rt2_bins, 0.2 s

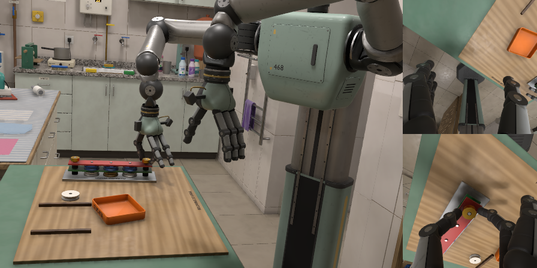R 371 -374 82, 0 0 -100, -5 100 0, 29, tips 0 -24 144, 23 95 136, 0 23 146, -23 98 134. L 542 63 263, 0 0 -100, 0 -100 0, 126, tips 0 76 145, 23 -74 147, 0 -74 147, -23 -74 147. Base. Camera 1247 709 527, -70 -67 -24, -71 70 9

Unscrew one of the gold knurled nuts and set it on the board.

0 128 128 128 128 128 40 197 128 128 128 128 131 126 128 128 128 128 130 126 128 128 128 128 128 128 0 128 128 128 128 128 128 128 128 128 128 128 128 128 128 128
